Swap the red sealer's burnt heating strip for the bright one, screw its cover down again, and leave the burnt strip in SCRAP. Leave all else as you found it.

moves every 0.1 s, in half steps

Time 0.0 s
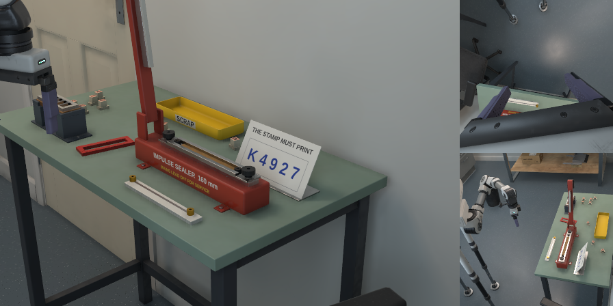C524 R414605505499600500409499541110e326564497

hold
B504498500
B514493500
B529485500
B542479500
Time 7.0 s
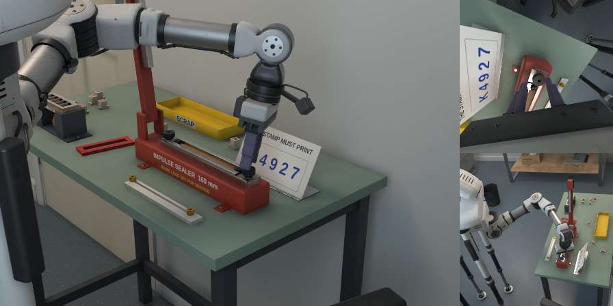C524 R509636532478597493472487405036e432573543

R504510505
R511508509
R514508516500500500500
R508508521
R502508523
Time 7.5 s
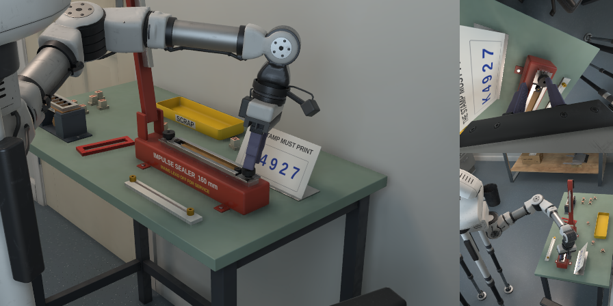C524 R510637534476597492472486405037e435574543

hold
hold
hold
R497506505
R490508508
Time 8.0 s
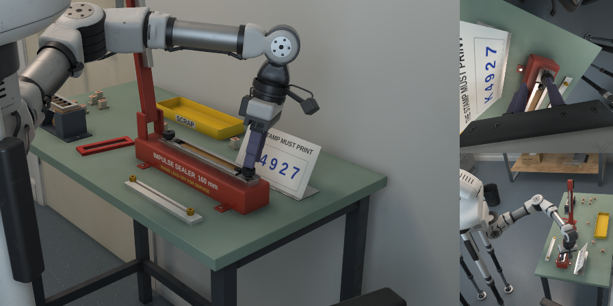C524 R510637536476597492472485405037e434574543

R482510510
R475510503
R474512493
R483512482
R493512477
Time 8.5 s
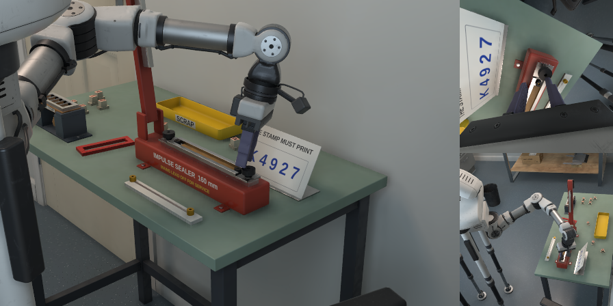C524 R506637536477597492473486405036e430574544

R507512478
R516512482
R523512493
R523510505
R514510518
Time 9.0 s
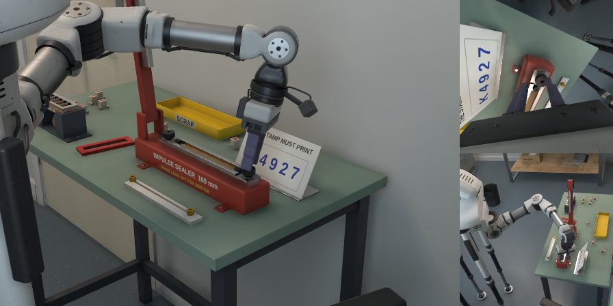C524 R510637533476597492472485405037e434574543

R504510524
R491510522
R482512517
R475512506
R475512494
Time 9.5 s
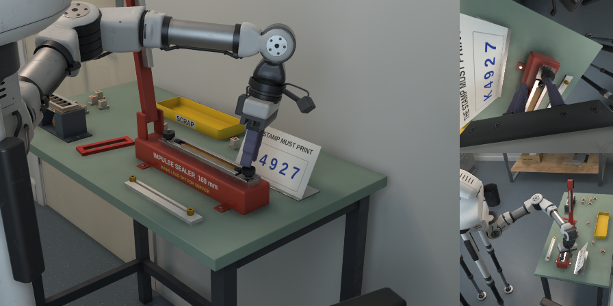C524 R508637537477597492473486405036e432574544

R482512484
R493512477
R505512477
R516512482
R523512493
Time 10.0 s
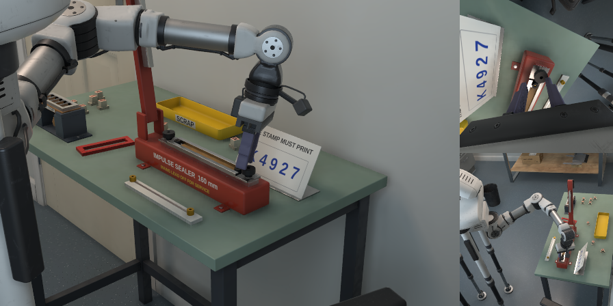C524 R507636534476597493473486405036e432573543

R523512505
R517510515
R505510522
R491510522
R481510519
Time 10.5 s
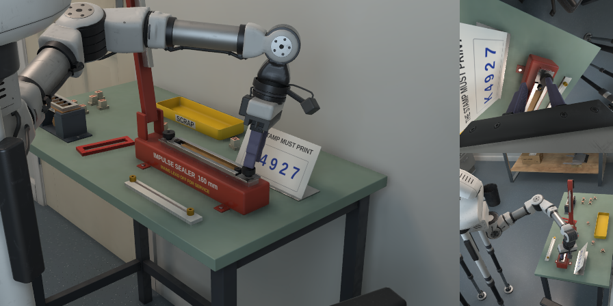C524 R510636536476597492472485405037e434574543

R474512507
R475512494
R483512482
R494512475
R508512476
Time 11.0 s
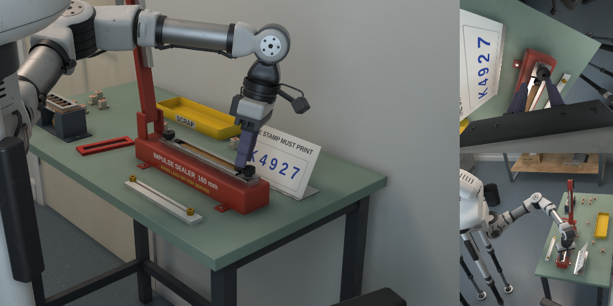C524 R506636535477597493473486405036e430573544

R516512482
R523512493
R522512507
R515512517
R505510522
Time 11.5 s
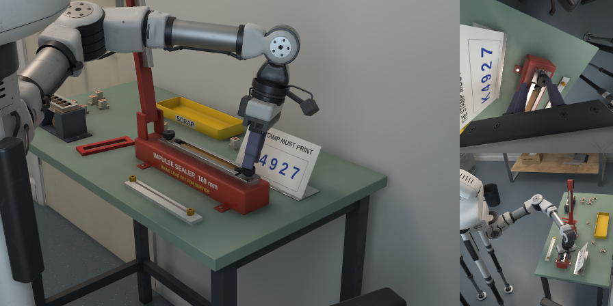C524 R510636534476597492472485405037e435574543

R492510521
R482510517
R477512507
R475512494
R482512484
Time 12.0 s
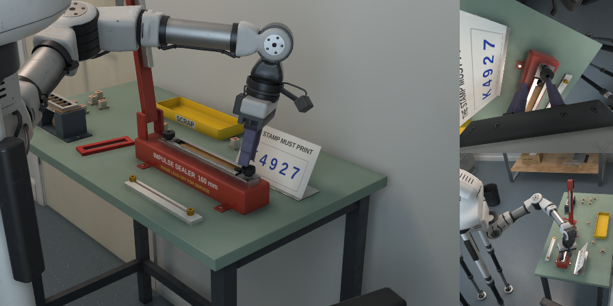C524 R507636536477597492473486405036e431574544

R493512477
R507512478
R516512482
R523512493
R523512505
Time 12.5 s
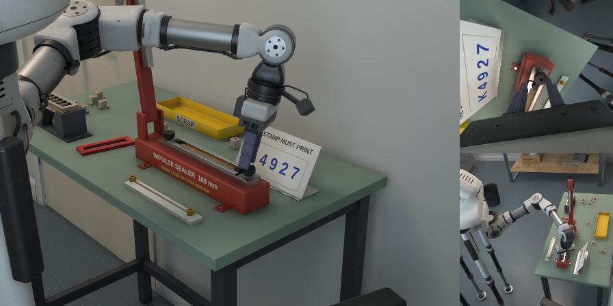C524 R508636533476597493472486405037e433574543

R515512517
R508510521
R501510517
hold
R500510507
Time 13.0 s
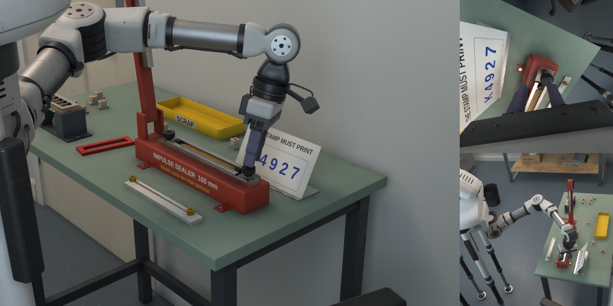C524 R510636536476597492472485405037e435574543

hold
hold
hold
hold
R492510509
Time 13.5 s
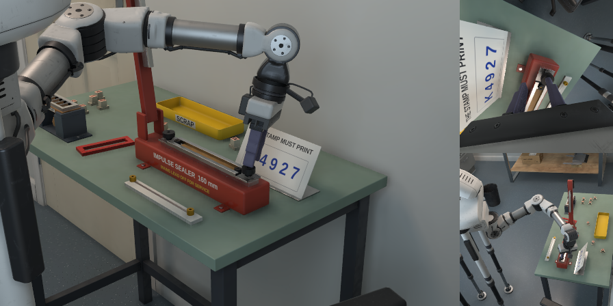C524 R510636536476597492472485405037e434575543

R484510511
R477512507
R475512494
R482512484
R490512478
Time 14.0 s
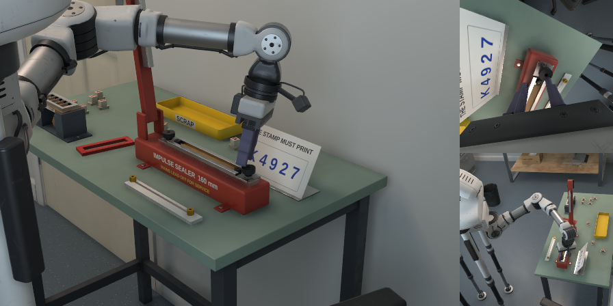C524 R507636536477597492473486405036e430574544

R503512476
R514512481
R522512490
R523512500
R518512513
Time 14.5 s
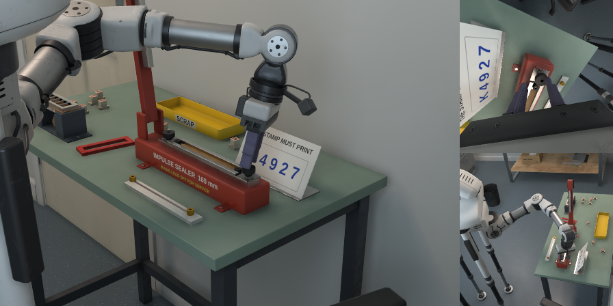C524 R509636533476597493472486405037e434574543

R511512521
R498510522
R487510520
R486510515
R490512508
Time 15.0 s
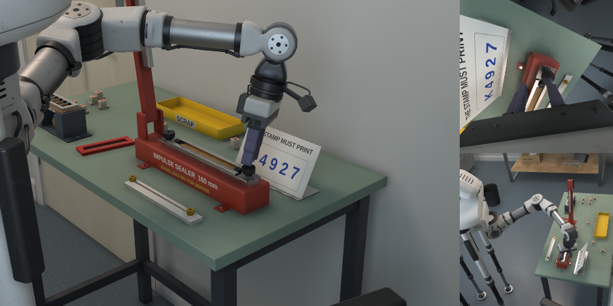C524 R509636537476597492472485405037e433574543

hold
hold
R500498500500502500500
R499496497501508498500
R500494493503538492500
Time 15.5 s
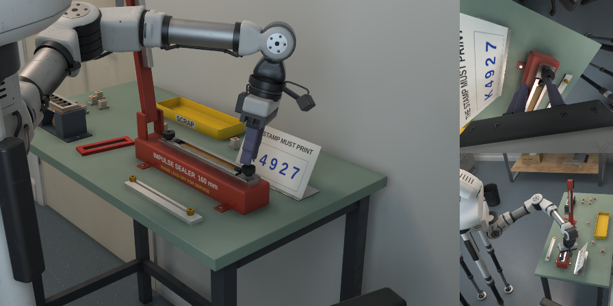C524 R509636537477597491472485405036e432574543

R497496489502568485500
R500498486500586481500
R501498484500590481500
R502498482497590482500
R500498481495588482500
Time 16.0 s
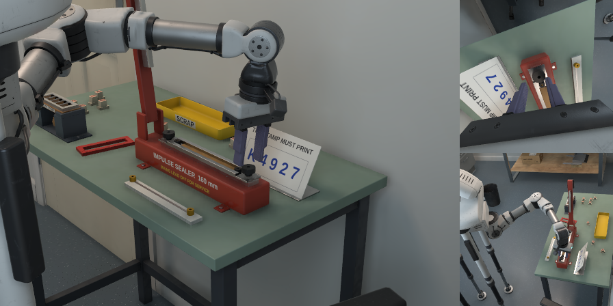C524 R509635534488599504420493440036e426576545

R500502481491582485500
R499506483490574489500
R500516488493546493500
R499522494497518498500
R498518499
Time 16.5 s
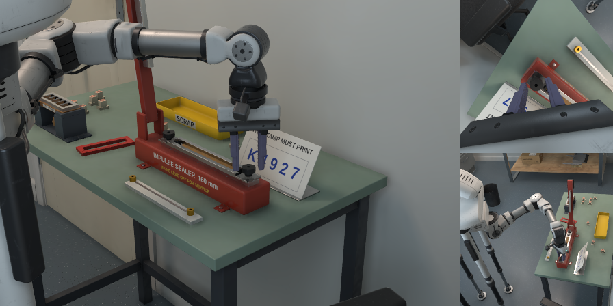C524 R509637530500600500400500494036e420582548

R501508498500500500500
hold
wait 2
R500500500500500500484
hold
hold
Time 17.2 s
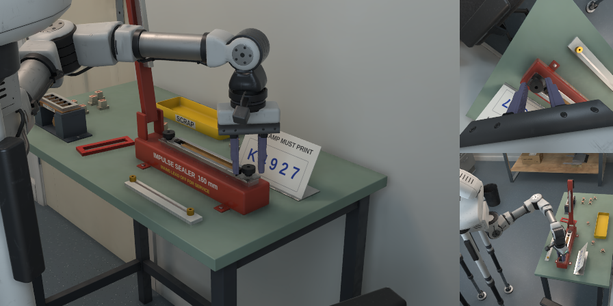C524 R509638530500600500400500494036e421583548

hold
hold
hold
R500500500500476500500
R500500500500434500495
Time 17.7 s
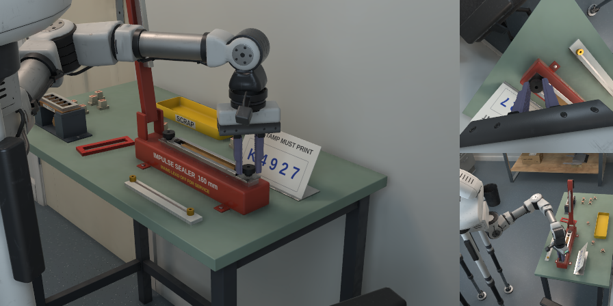C524 R509638530500600500401500483024e421582548

R499500502499400502500
R499500502499388502500
R497500501499386502500
R498500499499386502500
R498498499499384502500
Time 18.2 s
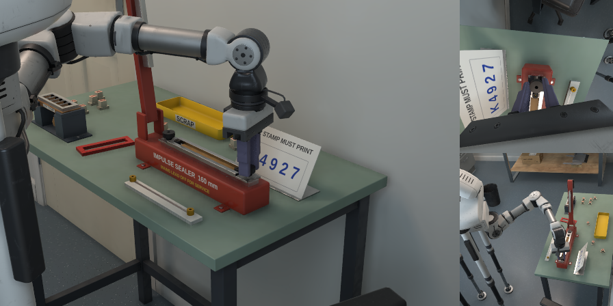C524 R509638530500600500458501409024e420576546

R498498499497384501500
R498498499497386501500
R497498498496386502500e501482494
R497498498496386502500e500500500
R497498498496386502500
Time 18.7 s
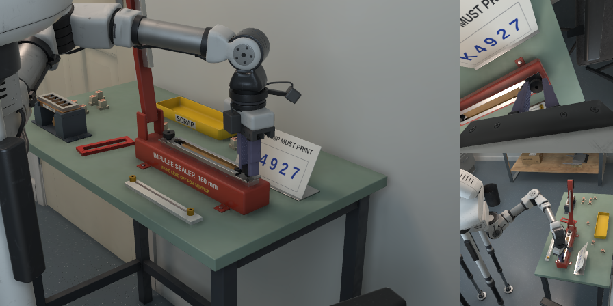C524 R509638530500600500554500416024e420571545

R497496498497386501500e500500500
R499496497499386502500e501508503
R499500497499386502500
R499500497499386502500e502506501
R499498497499408502500e500512504
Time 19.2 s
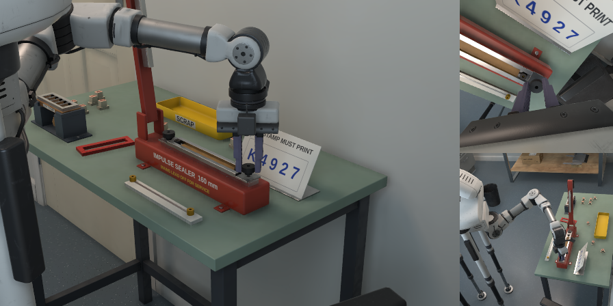C524 R509638530500600501600500498024e420571545

R499498497497452501500
R499500497497486501500
R499500497
hold
R499498497
R499484497
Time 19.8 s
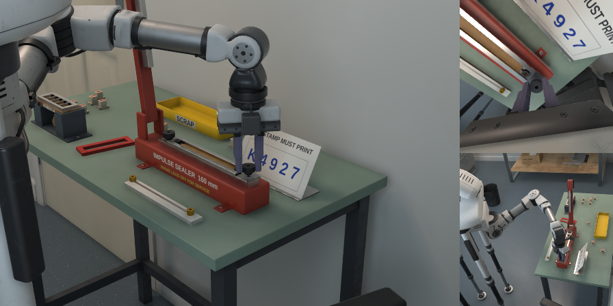C524 R509638530500600500599500511024e420573545

R499472497
R499474497
R500490500
hold
hold
hold
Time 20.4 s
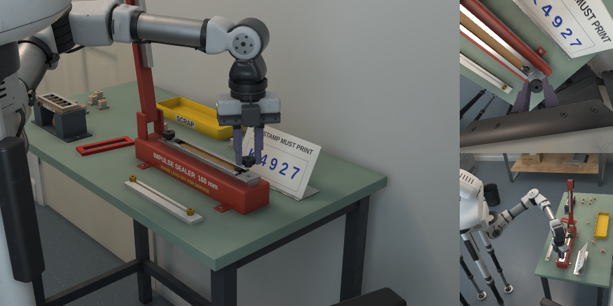C524 R509634530500600500599500511024e420571545

R476488504500524500500
R451478507501550498500
R428480509501568498500
R423492511502576501500
R423504511502582501500
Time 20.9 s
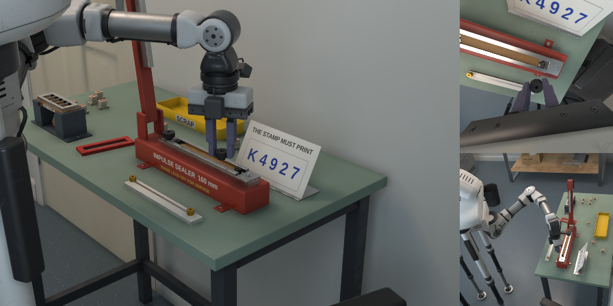C524 R495631531500600500593500462024e407572546

R430514510502578501500
R445544508500558500500
R462574504500534500500e462552507
R480596502500514500500e480554509
R493598500500504500500e496554510
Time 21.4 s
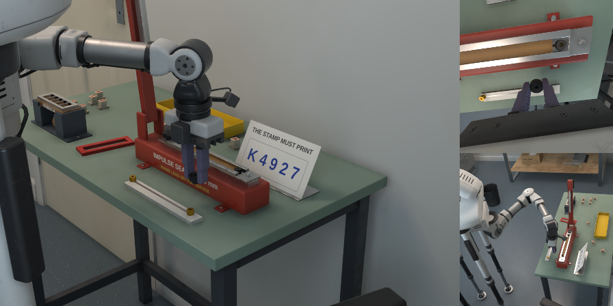C524 R484644533500600500573500432024e395583547

R500578500e500538507
R502550501500500500512
R502520501
R500506500
hold
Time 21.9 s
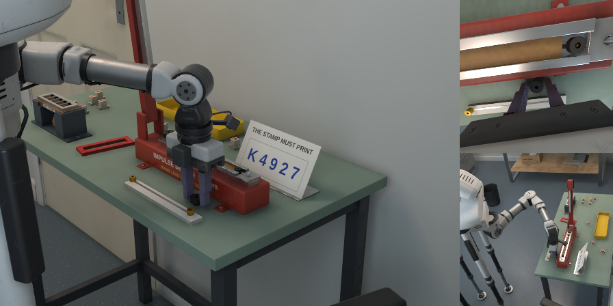C524 R484655533500600500573500432034e395589548

hold
hold
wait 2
R500454500
R500408500
R499382506
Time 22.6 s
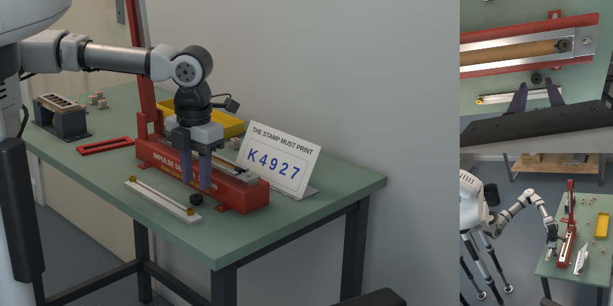C524 R484647533500600500573500432036e395584547

R496392514500508500500
R494424529500540500500
R491460544500574500500
R492486559502596501500
R490494565502600501500
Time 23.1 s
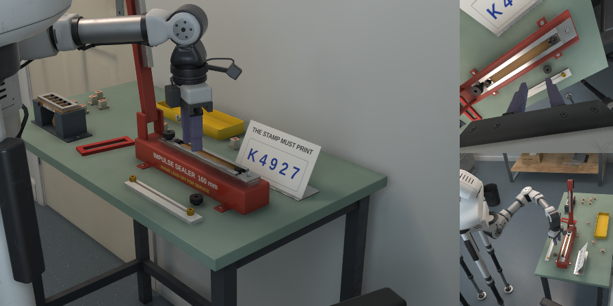C524 R482630541500600500538500408036e393581546

R490496565502600501500
R489496566503600499500
R491498567501602498500
R488498568500602500500e494498499
R481498568502598501500e490492496
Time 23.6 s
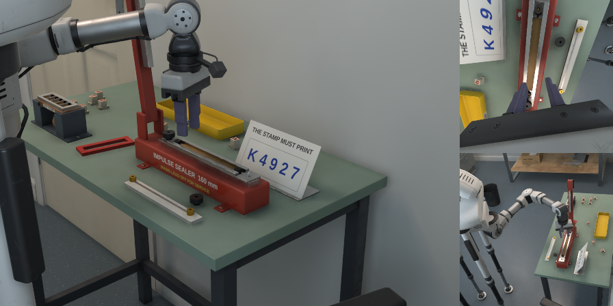C524 R479629558500600499453500412036e391586546

R472498572503596499500e483500497
R453504579503590499500e472518496
R440506580503578499500
R454504554502548501500
R482500522
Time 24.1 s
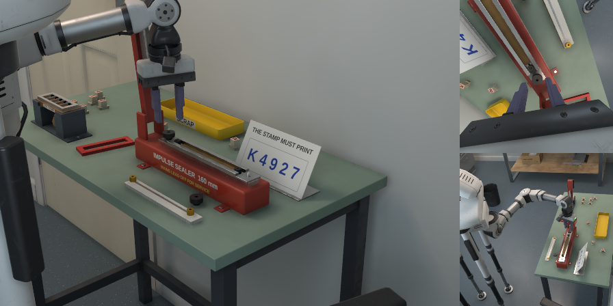C524 R468630575500600500408500461036e385588545

R499500502502504501500
hold
R500500500500500500500
hold
hold
hold
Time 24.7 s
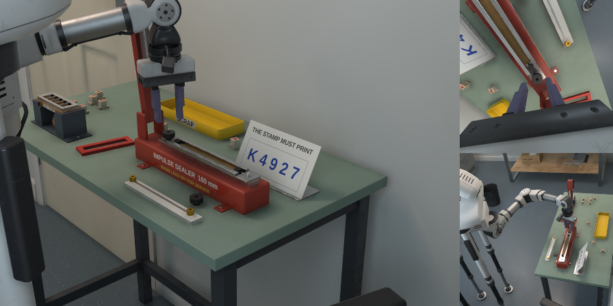C524 R468629576500600500407500463036e385588545

R499520502
R497538505
R497546505
R499536502
R501520498
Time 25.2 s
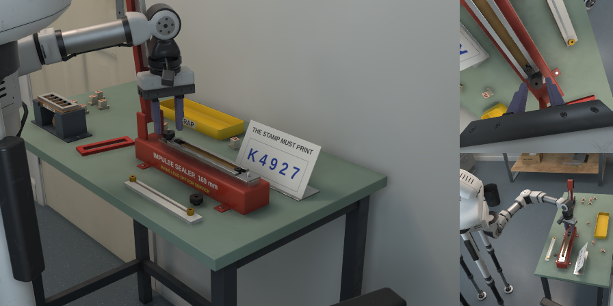C524 R468637576500600500407500463036e384592545

R500508500
hold
hold
hold
R500498500500502500479
hold
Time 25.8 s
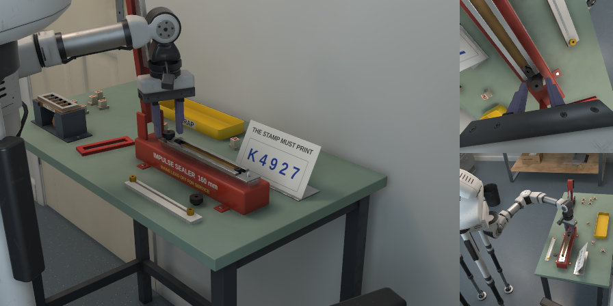C524 R468638576500600500407500463036e384592545

R500500500500500500500
hold
hold
hold
R500500500500480500500
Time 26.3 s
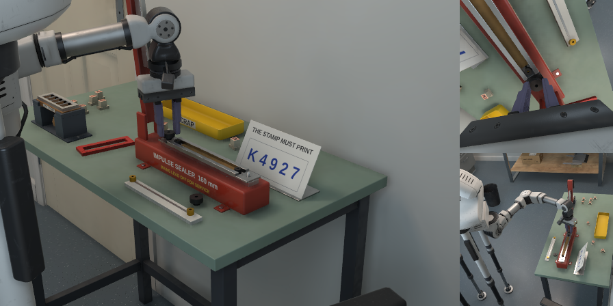C524 R467638576500600500407500463024e384592545

R500500500498442499500
R500500500498412499500
R500500500498400499500
R500500500500420500512
R500500500500458500500
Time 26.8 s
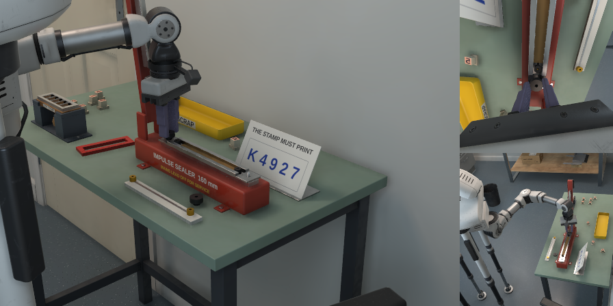C524 R468638576500600501451501413024e384590545

hold
hold
R500500500500500500500
hold
R500496500499502502500
R500486500498508503500
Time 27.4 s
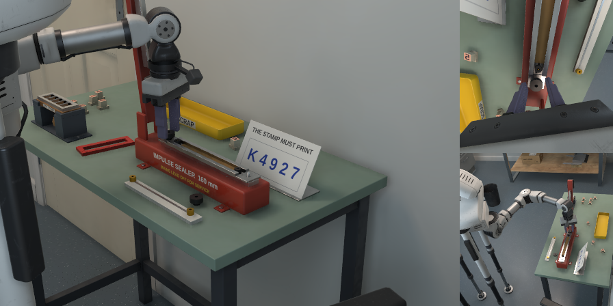C524 R467638576500600500452500412036e384590545

R502482501499518506500
R502488501501528510500
R502498501501534513500
R503502502501536513500
R503502502503536514500e523472500
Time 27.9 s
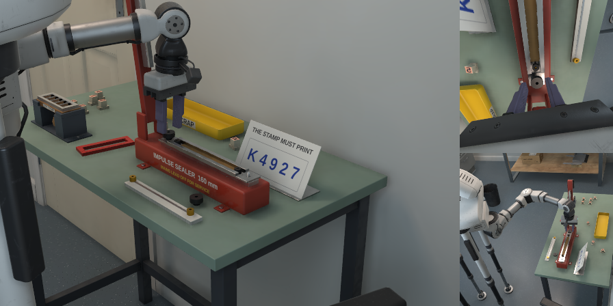C524 R468636577492600501433495426036e389587546

R502502504504536512500e520464498
R502500504504536512500
R502500504504536512500
R504502505506536513500
R504502505507536511500
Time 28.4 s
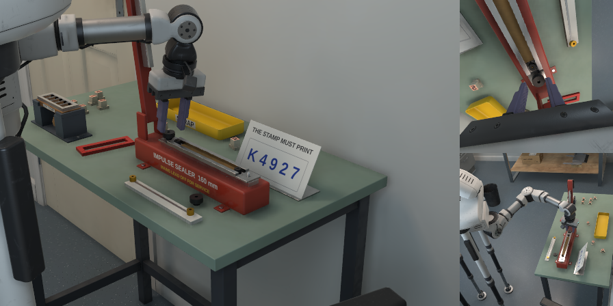C524 R469636578482598509414489450036e393581546

R505504503506530509500
R502508501
R506510499
R514508497
R522508499500500500500
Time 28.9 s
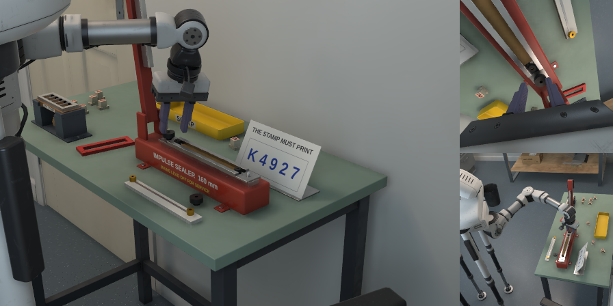C524 R470637578479597514409486461037e395580546

R524508508
R519508512
hold
hold
hold
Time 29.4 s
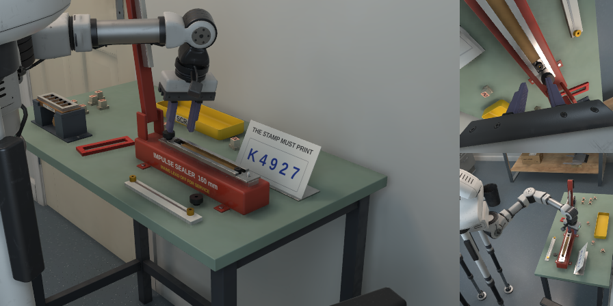C524 R473637579478597514409485461037e399580547

R502508504
R500510512
R496510518
R486512519
R477512514
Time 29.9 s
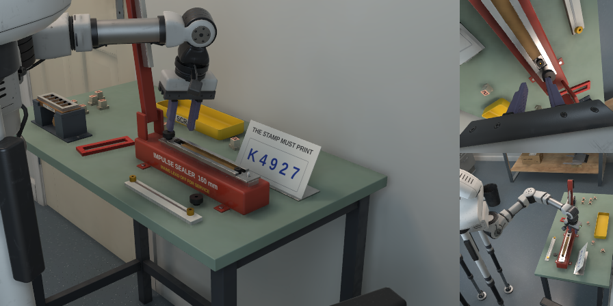C524 R473637581479597514409486462036e399581547

R473512502
R475512491
R486514482
R498512477
R510512480
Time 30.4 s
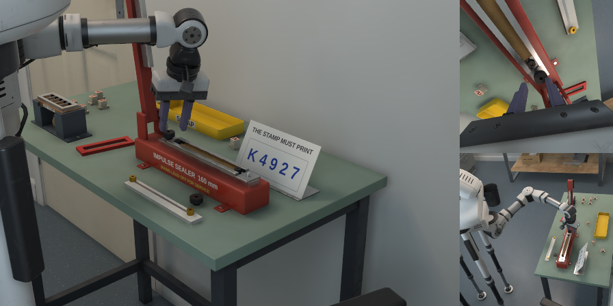C524 R469637580479597515409486461036e395580546

R518512486
R523512498
R521510511
R511512521
R501512524
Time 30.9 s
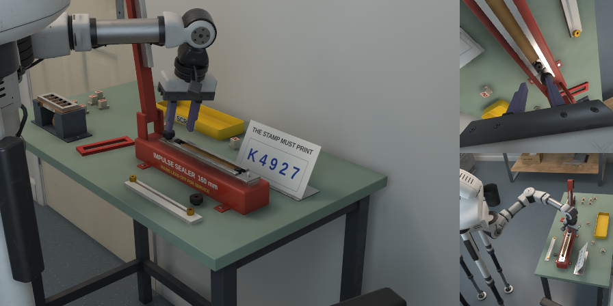C524 R473637580478597514409485461037e399580547

R487512520
R479512515
R473512502
R476514490
R486514482
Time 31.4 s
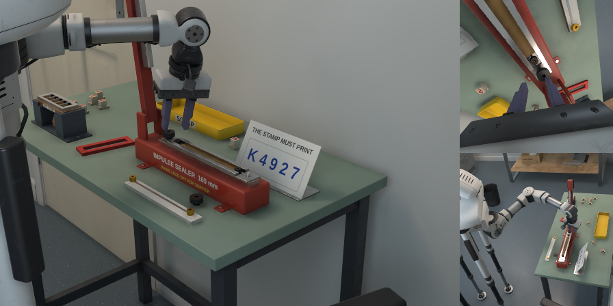C524 R470636581480597514409486461035e396580546

R496514476
R508512479
R520512487
R525510502
R521512511
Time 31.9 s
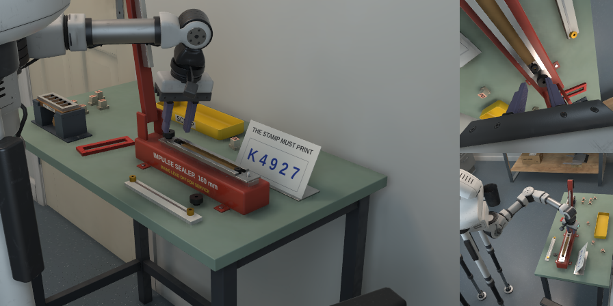C524 R472637578478597514409485462037e397580547

R511512521
R501512524
R489512521
R479512515
R473512502
